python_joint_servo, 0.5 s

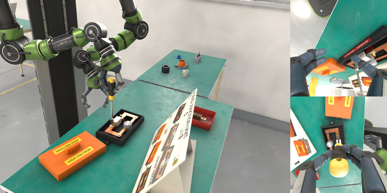R joints -56 0 112 -15 -76 -157, 343 126 228, -2 0 -100, -85 -53 1, 22, tips 0 -21 145, 12 16 146, -12 20 145. L joints -78 -33 110 -40 -100 -27, 225 94 80, 37 -17 -91, 42 91 0, 59, tips 0 39 137, 12 -38 138, -12 -37 138. Torso joints 838. Base. Camera 1154 -188 685, -75 44 -49, 48 87 6
right.servo_j([-0.984, 0.007, 1.961, -0.266, -1.333, -2.735])
right.gripper.move(0.022)
right.move_thumb(0.000, -0.021, 0.145)
right.move_index(0.012, 0.016, 0.146)
right.move_middle(-0.012, 0.020, 0.145)
left.servo_j([-1.362, -0.568, 1.925, -0.699, -1.745, -0.469])
left.gripper.move(0.059)
left.move_thumb(0.000, 0.039, 0.137)
left.move_index(0.012, -0.038, 0.138)
left.move_middle(-0.012, -0.037, 0.138)
torso.move(0.838)
base.move(0.000, 0.000, 0.000)

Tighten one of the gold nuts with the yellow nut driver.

right.servo_j([-1.066, 0.067, 1.866, -0.607, -1.565, -2.142])
right.gripper.move(0.007)
right.move_thumb(0.000, 0.006, 0.133)
right.move_index(0.012, -0.005, 0.137)
right.move_middle(-0.012, -0.005, 0.135)
left.servo_j([-1.359, -0.569, 1.925, -0.699, -1.742, -0.471])
left.move_middle(-0.012, -0.038, 0.138)
